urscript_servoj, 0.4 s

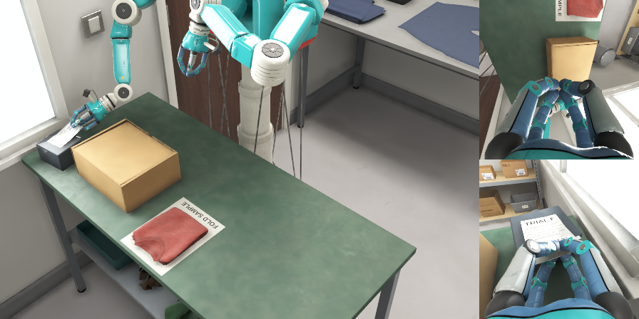R joints 55 28 -116 57 -17 -57 -78, 606 -315 96, 92 -19 -34, -38 -64 -67, 0, tips 0 -7 121, 7 0 122, 0 6 122, -6 0 123. L joints 70 42 -55 130 -111 103 144, 375 113 410, 33 -7 -94, 63 76 16, 5, tips 0 9 123, 9 0 124, 0 -9 123, -9 0 123. Torso joints 657. Base. Camera 1192 1290 1257, -50 -58 -64, -74 67 -3
servoj([0.9622, 0.4962, -2.0208, 0.9871, -0.2890, -0.9997, -1.3642]) # right
rq_move(255) # right
set_thumb([0.000, -0.007, 0.121]) # right
set_index([0.007, 0.000, 0.122]) # right
set_middle([0.000, 0.006, 0.122]) # right
set_ring([-0.006, 0.000, 0.123]) # right
servoj([1.2239, 0.7311, -0.9585, 2.2751, -1.9316, 1.7967, 2.5114]) # left
rq_move(245) # left
set_thumb([0.000, 0.009, 0.123]) # left
set_index([0.009, 0.000, 0.124]) # left
set_middle([0.000, -0.009, 0.123]) # left
set_ring([-0.009, 0.000, 0.123]) # left
set_torso([0.657])
set_base([0.000, 0.000, 0.0000])

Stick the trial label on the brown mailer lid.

servoj([0.9850, 0.5297, -2.0173, 1.0601, -0.2776, -1.0289, -1.3856]) # right
set_thumb([0.000, -0.001, 0.118]) # right
set_index([-0.006, 0.002, 0.114]) # right
set_middle([0.000, -0.009, 0.113]) # right
set_ring([0.010, 0.002, 0.112]) # right
rq_move(246) # left
set_thumb([0.000, 0.010, 0.123]) # left
set_middle([0.000, -0.008, 0.123]) # left
